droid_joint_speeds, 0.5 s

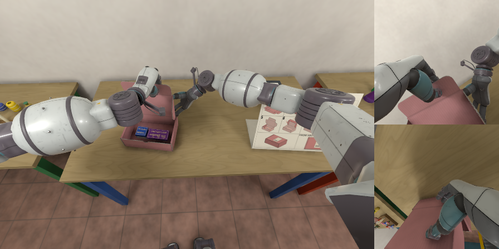R joints 67 36 -81 75 119 -55 91, 686 3 902, -22 97 -6, 12 -4 -99, 99, tips 22 -2 153, 30 117 155, 6 118 155. L joints 68 47 -83 125 -7 -62 82, 658 29 1069, 57 -17 -80, -77 22 -60, 4, tips 21 -41 153, 30 -64 155, 6 -66 154. Torso joints 561. Base. Head -9 54. Camera 109 -12 1532, 58 -9 -81, -16 -99 0

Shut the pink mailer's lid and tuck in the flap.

[0.00, 0.00, 0.00, 0.00, 0.00, 0.00, 0.00, 0.17, 0.000, 0.000, 0.000, 0.000, 0.000, 0.000, 0.000, 0.000, 0.000, -0.45, 0.03, 0.01, -0.07, -1.38, 0.05, 0.61, 1.00, 0.005, -0.034, -0.017, 0.000, 0.024, -0.013, 0.001, 0.012, -0.007, 0.000, 0.000, 0.000, 0.000, 0.00, 0.00]
